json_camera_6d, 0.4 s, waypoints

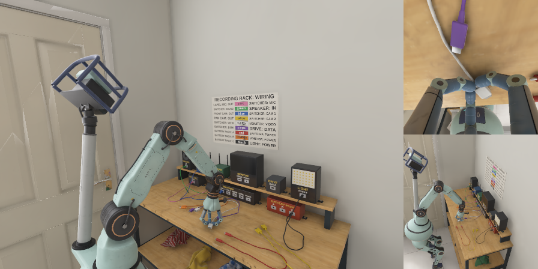R 41 465 1051, -10 99 11, 10 12 -99, 5, tips 0 1 131, 15 8 131, -11 6 131. Base. Camera 628, -5 -99 -15
{"arm": {"position": [0.041, 0.465, 1.051], "rotation": [0.990, 0.087, 0.111, 0.100, 0.120, -0.988], "gripper": 0.005, "thumb": [0.000, 0.001, 0.131], "index": [0.015, 0.008, 0.131], "middle": [-0.011, 0.006, 0.131]}, "base": [0.000, 0.000, 0.000]}

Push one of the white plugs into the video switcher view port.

{"arm": {"position": [0.041, 0.465, 1.051], "rotation": [0.990, 0.087, 0.111, 0.100, 0.119, -0.988], "gripper": 0.035, "thumb": [0.000, -0.025, 0.133], "index": [0.022, 0.013, 0.132], "middle": [-0.022, 0.013, 0.133]}, "base": [0.000, 0.000, 0.000]}
